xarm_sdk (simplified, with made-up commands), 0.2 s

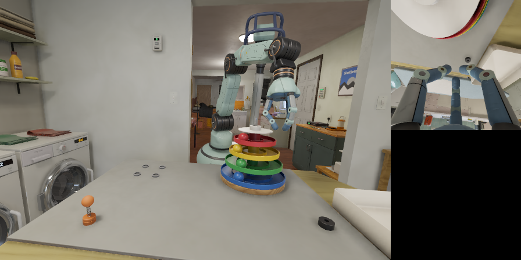R 538 165 248, 27 -1 -96, 31 95 7, 20, tips 0 -19 147, 14 8 147, -17 9 147. Base. Camera 1110 -45 321, -98 -11 -17, -12 99 2
arm.set_servo_cartesian([537.7, 165.3, 248.4, 175.7, 15.2, 160.8])
arm.set_gripper_position(120)
arm.move_thumb(0.0, -18.7, 146.5)
arm.move_index(14.1, 8.2, 146.7)
arm.move_middle(-16.6, 9.5, 146.7)
base.move(0.0, 0.0, 0.0)

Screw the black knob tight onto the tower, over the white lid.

arm.set_servo_cartesian([574.6, 183.9, 213.5, 173.3, 18.9, 156.9])
arm.set_gripper_position(64)
arm.move_thumb(0.0, -13.7, 146.5)
arm.move_index(9.6, 5.4, 146.8)
arm.move_middle(-11.6, 7.0, 146.7)
